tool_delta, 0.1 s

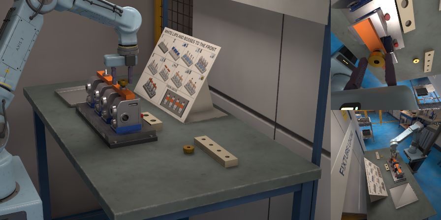R -121 518 1758, 0 100 1, 96 0 27, 41. Base. Camera 707, 0 33 94, 100 0 0

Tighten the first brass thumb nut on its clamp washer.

R510498500501500441500
